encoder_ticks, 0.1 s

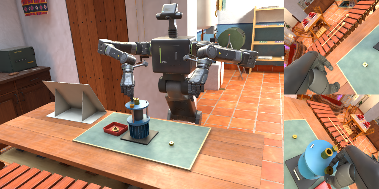R joints 103 29 -105 95 73 -53 49, 538 -42 1073, 0 -1 -100, 89 45 0, 11, tips 15 28 125, 15 65 126, 6 43 74, -10 40 66, -21 39 59. L joints 81 61 -68 99 70 -71 29, 534 311 1114, 0 0 -100, -99 15 0, 21, tips 15 -22 124, 15 -72 125, 7 -43 74, -10 -40 66, -21 -39 59. Torso joints 375. Base. Camera 1573 611 1519, -82 -47 -33, -47 88 -7
3222,2373,848,3134,2875,1449,2606,11,15,28,125,15,65,126,6,43,74,-10,40,66,-21,39,59,2972,2746,1270,3179,2847,1237,2376,21,15,-22,124,15,-72,125,7,-43,74,-10,-40,66,-21,-39,59,375,0,0,2048

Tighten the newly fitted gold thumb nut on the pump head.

3219,2374,850,3127,2890,1453,2587,0,16,36,122,17,56,123,6,43,72,-10,40,64,-21,39,57,2971,2746,1270,3179,2847,1237,2376,21,14,-21,125,15,-72,126,7,-43,74,-10,-40,66,-21,-39,59,375,0,0,2048
